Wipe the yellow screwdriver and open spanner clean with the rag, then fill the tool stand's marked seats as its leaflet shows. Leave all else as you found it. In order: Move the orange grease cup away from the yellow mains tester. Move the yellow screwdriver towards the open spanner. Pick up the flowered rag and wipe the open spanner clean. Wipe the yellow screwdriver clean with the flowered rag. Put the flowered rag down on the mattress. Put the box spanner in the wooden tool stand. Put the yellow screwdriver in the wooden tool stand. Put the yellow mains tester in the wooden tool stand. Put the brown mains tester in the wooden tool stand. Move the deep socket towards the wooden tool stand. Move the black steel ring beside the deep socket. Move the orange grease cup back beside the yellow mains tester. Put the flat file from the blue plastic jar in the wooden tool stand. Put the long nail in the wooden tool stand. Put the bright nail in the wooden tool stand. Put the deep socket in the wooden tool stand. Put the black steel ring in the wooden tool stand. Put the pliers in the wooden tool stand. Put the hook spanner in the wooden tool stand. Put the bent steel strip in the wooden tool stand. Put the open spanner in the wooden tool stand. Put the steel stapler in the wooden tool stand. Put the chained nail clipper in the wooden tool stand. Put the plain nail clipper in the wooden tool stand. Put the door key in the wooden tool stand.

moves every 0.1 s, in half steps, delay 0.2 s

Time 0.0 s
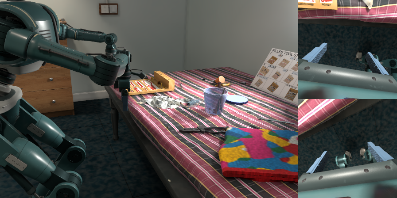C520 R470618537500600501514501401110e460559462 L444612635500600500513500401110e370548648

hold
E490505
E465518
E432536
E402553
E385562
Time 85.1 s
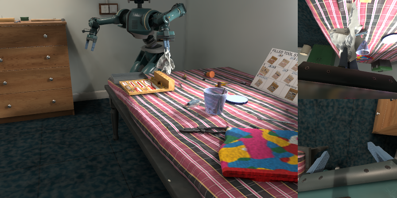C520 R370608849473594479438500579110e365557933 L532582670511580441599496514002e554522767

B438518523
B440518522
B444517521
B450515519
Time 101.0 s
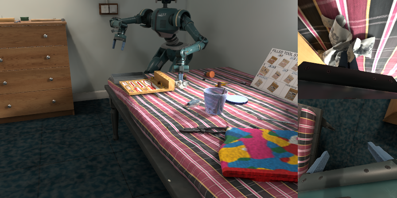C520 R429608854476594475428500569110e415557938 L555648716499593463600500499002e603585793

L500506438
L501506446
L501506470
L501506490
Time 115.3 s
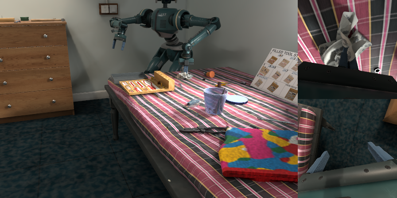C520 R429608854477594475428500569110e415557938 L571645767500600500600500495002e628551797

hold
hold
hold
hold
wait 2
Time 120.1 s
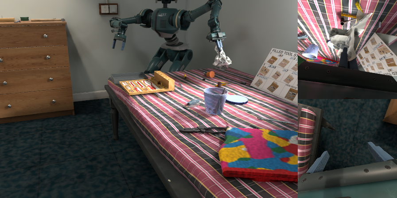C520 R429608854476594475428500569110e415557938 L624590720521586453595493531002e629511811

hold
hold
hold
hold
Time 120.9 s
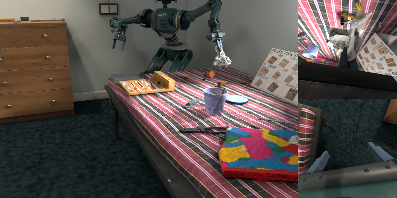C520 R429608854476594475428500569110e415557938 L624590720521586453595493531002e629511811

hold
hold
hold
hold
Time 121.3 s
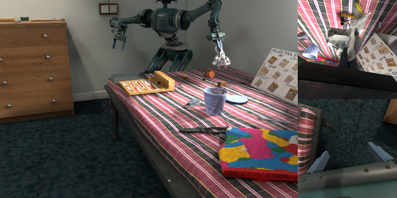C520 R429608854476594475428500569110e415557938 L624590720521586453595493531002e629511811

hold
hold
hold
hold
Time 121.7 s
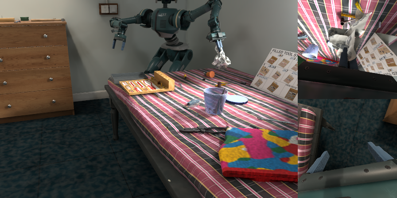C520 R429608854476594475428500569110e415557938 L624590720521586453595493531002e629511811

hold
hold
hold
hold
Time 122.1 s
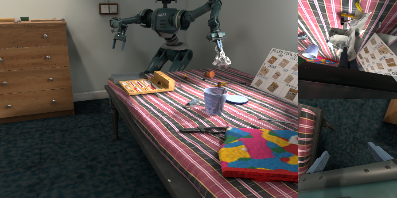C520 R429608854476594475428500569110e415557938 L624590720521586453595493531002e629511811

hold
hold
hold
hold
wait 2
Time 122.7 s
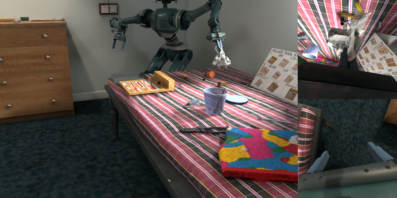C520 R429608854476594475428500569110e415557938 L624590720521586453595493531002e629511811

hold
hold
hold
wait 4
B501499499
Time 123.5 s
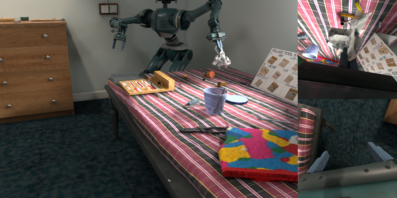C520 R429608854476594475428500569110e415557938 L624590720521586453595493531002e629511811

B507497497
B516494494
B526491491
B535487487
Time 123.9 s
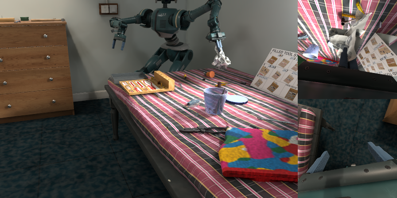C520 R427608854476594475428500569110e412557938 L621590718521586452595494530002e625511809

B543484484
B550481482
B555479480
B559477478
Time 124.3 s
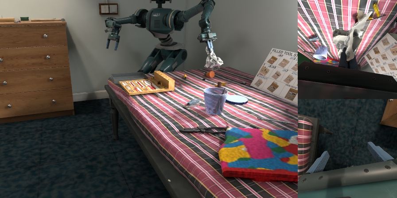C520 R412608852475594476430500572110e401557936 L601590709519586452596494527002e610511801

B561477477
B562476477
B561476477
B560477478
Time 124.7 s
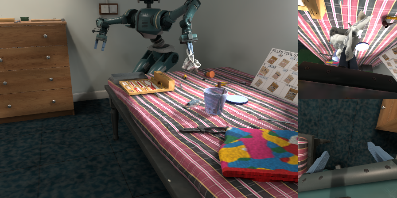C520 R380608849474594478436500577110e373557933 L558590692516586451598493520002e570511781

B556478479
B552480480
B546483482
B539486486
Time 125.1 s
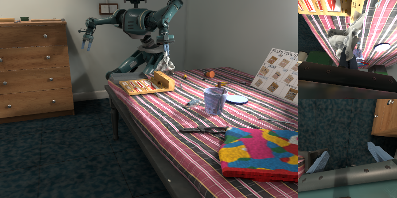C520 R352608848472594480441500581110e351557933 L519590680512586450599493513002e537511768

B530488489
B521491492
B512495495
hold
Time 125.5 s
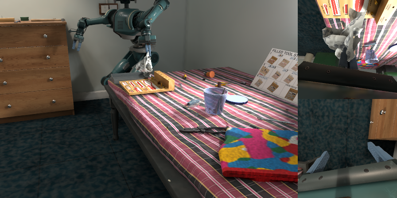C520 R334608849472594481445500583110e338557934 L494590674510586449599493509002e518511762

hold
hold
hold
hold
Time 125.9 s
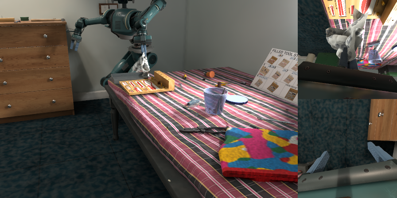C520 R332608849471594481445500584110e337557934 L491590674510586449599493508002e517511762

hold
hold
B500501499
B500504497
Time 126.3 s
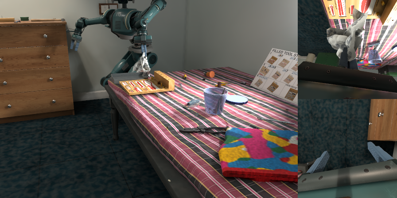C520 R332608849471594481445500584110e337557934 L491590673510586449599493508002e517511762

B500505496
hold
hold
hold
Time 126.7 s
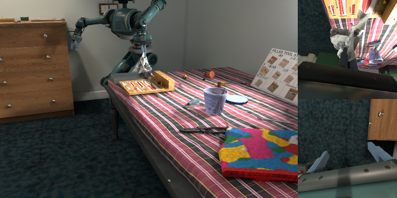C520 R333608849471594481446500584110e339557934 L490590672509586449599493508002e517511760

hold
L522504467492494499500
L545508435484490500500
L554512424482488501500
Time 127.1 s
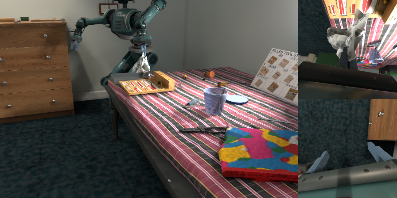C520 R333608849471594481446500584110e339557934 L491590671510585448599493508002e517512759

L554510424480488499500
L554508424478488499500
L554508422478488499500
L552506422480488499500
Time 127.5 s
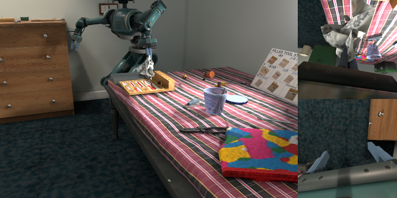C520 R333608849471594481446500584110e339557934 L501592657514579440598495517002e516519755

L552508424480488499500
L552506424478488499500
L552504428480488499500
L539508458488490500500
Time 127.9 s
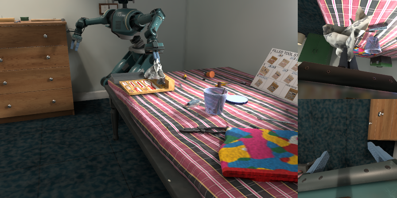C520 R333608849471594481446500584110e339557934 L512594640520569430597497526002e514533749

L518510487
hold
hold
hold
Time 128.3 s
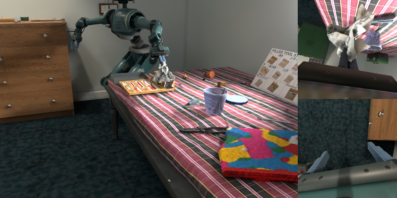C520 R333608849471594481446500584110e339557934 L520596631525562426595500532002e511551746

R500504500 L500502500
R500514500e500514500 L500514500e500514500
R500530500e500532500 L498532500e500530500
R500544500e500542500 L498546500e500542500
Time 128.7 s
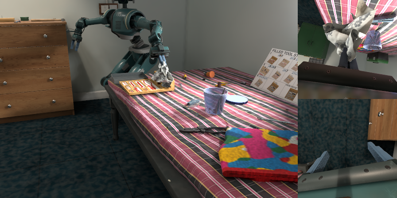C520 R333609849471594481446500584110e339558934 L520596631525562426595500532002e511552746

R500552500e500546500 L500550500e500548500
R500550500e500546500 L502550500e500548500
R500546500e500544500 L500546500e500546500
R500542500e500544500 L500542500e500544500
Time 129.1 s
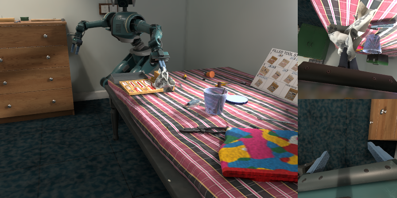C520 R333619849471594482446500584110e339568934 L520607631525562426595500532002e510562746

R500536500e500542500 L500538500e502540500
R500524500e500532500 L500524500e502528502
hold
R500500500
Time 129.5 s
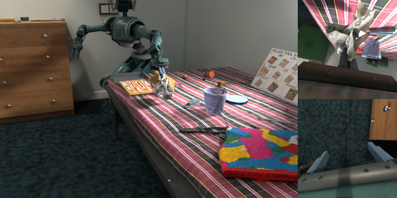C520 R333628849471594481446500584110e339577934 L520616631525562426595500532002e511571746

hold
hold
L500500500
hold
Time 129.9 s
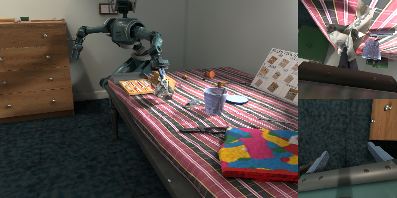C520 R333628849471594481446500584110e339577934 L520616631525562426595500532002e511571746

L500508502
L499536506
L499564510
L500578512
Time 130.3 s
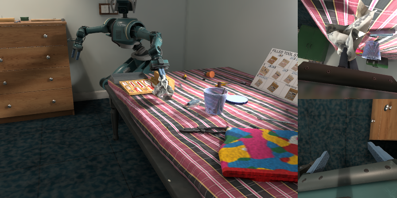C520 R333628849471594481446500584110e339577934 L520617631525562426595500532002e511571746

L500576514
L498570514
L498564514
L497550510
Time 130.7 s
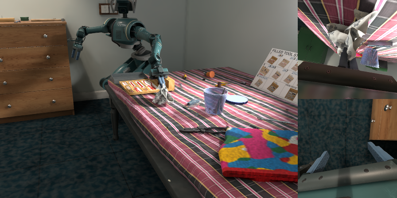C520 R333628849471594481446500584110e339577934 L520631633525562426595500532002e510575746

L499538506
L501532504
L500526502
hold
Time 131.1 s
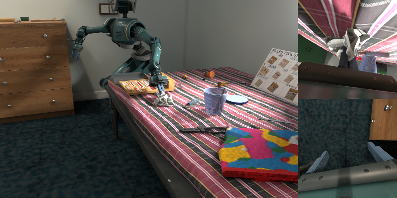C520 R333628849471594481446500584110e339577934 L519643636525562426595500532002e509582747

hold
L500500500
L500502500500500500540
L500502500500500500540
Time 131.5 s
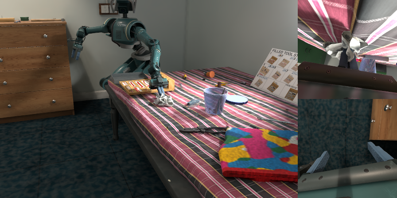C520 R333628849471594481446500584110e339577934 L519646636525562426595500532002e508584747

L500500500500500500540
L500500500500500500540
L500500500500500500534
hold
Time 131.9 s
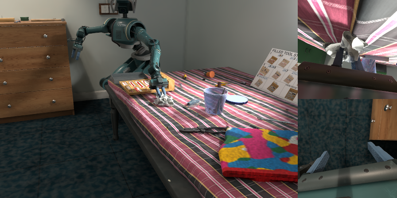C520 R333628849471594481446500584110e339577934 L519646636525562426595500532030e508584747

hold
hold
hold
hold
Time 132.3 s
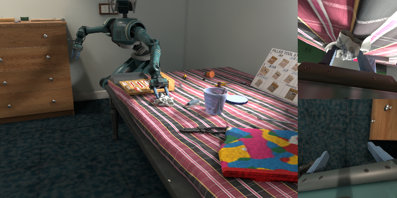C520 R333628849471594481446500584110e339577934 L519646636525562426595500532060e508584747

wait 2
L497476508
L492454517
L489444522
L487450522
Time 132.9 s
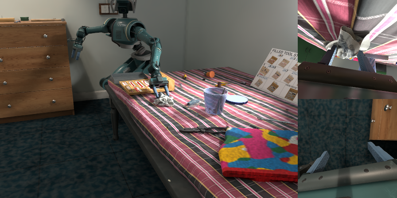C520 R333628849471594481446500584110e339577934 L519643637525562425595500532060e510581747

L489442522
L491430523
L491422525
L492418527
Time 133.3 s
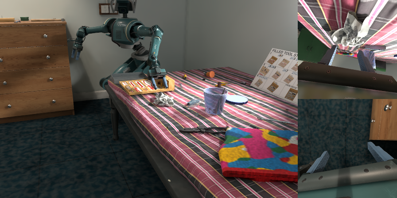C520 R333628849471594481446500584110e339577934 L517628643525562425595500532060e510553747

L492414527
L491420525
L496452515
L499484504
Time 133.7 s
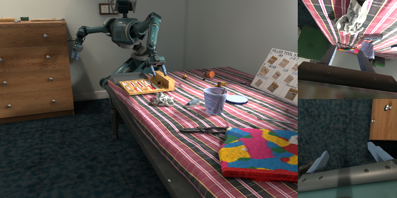C520 R333628849471594481446500584110e339577934 L515610649525562425595500532060e507534752

hold
hold
hold
hold
R500496500 L500496500
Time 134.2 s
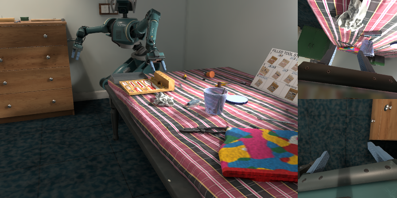C520 R333628849471594481446500584110e339577934 L515608649525562426595500532060e507532752

R500484500e500484500 L500484500e498484500
R500468500e500466500 L500468500e498468500
R500454500e500458500 L500454498e498456500
R500448500e500454500 L500448500e498450502
R500452500e500454500 L500450500e500452502
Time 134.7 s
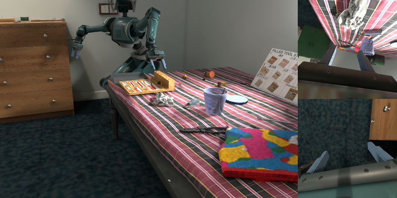C520 R333623849471594481446500584110e339571934 L515603649525562426595500532060e506526753

R500456500e500456500 L500458500e500458500
R500460500e500458500 L500462500e500460500
R500464500e500462500 L500464500e500462500
R500476500e500468500 L500474500e504470497
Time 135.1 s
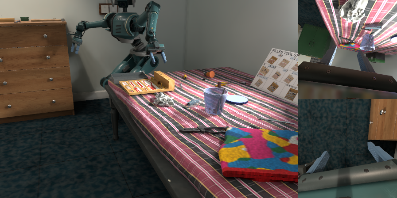C520 R333612849471594481446500584110e339561934 L515592649525562426595500532060e506516753

R500490500
hold
L500500500
hold
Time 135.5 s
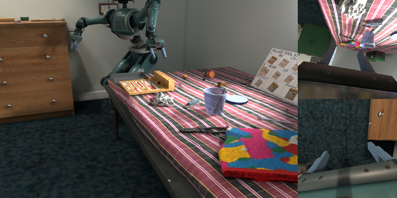C520 R333608849471594481446500584110e339557934 L515588649525562426595500532060e507512752

hold
L495484523507478505500
L489470550516454510500
L481466563520448511500
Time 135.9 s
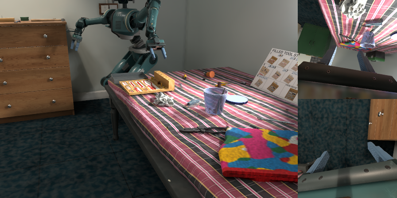C520 R333608849471594481446500584110e339557934 L515588650527563427594500534060e505510753

L479476566520446511500
L477486568514446516500
L476492570509446521500
R500500500 L474498570507446523500
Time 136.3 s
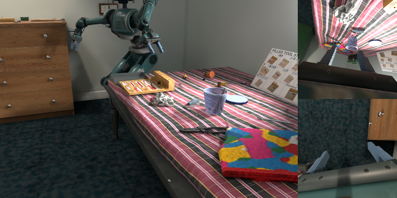C520 R333608849471594481446500584110e339557934 L511582661544572447577501564060e501505754

L472502571507446521500e489484508
L472504573509446521500e489484510
L470502573507446523500e497486510
L468502573507446523500e504486512
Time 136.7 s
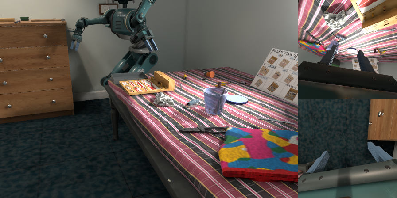C520 R333608849471594481446500584110e339557934 L505581678548583473540507591060e499500757

L468502573507446521500e506488513
L468502571507446521500e510488515
L468504571507446523500e515488518
L467502569503446524500e519486524
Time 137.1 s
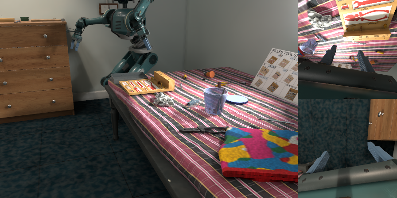C520 R333608849471594481446500584110e339557934 L498581694540591495499506600060e500497760

L467502567499446522503e536494529
L467502567495446521500e553500533
L469504563493446519500e562508536
L471514553490446518500e553508533
